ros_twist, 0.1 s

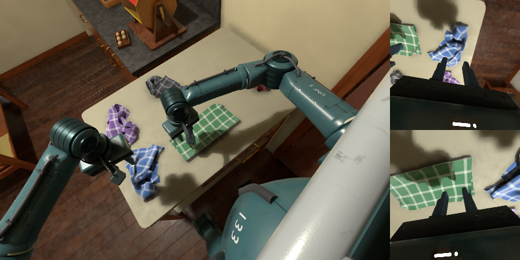R 431 8 903, 0 -1 -100, -7 100 -1, 33. L 409 219 1006, 2 1 -100, 6 100 1, 37. Base. Camera 153 85 1505, 41 -17 -90, -56 -83 -9

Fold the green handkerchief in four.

right_twist: {linear: {x: -0.003, y: 0.066, z: -0.091}, angular: {x: 0.00, y: 0.00, z: 0.00}}
right_gripper: {position: 0.033}
left_twist: {linear: {x: -0.017, y: 0.061, z: 0.017}, angular: {x: -0.02, y: -0.01, z: 0.19}}
left_gripper: {position: 0.037}
cmd_vel: {linear: {x: 0.000, y: 0.000}, angular: {z: 0.00}}
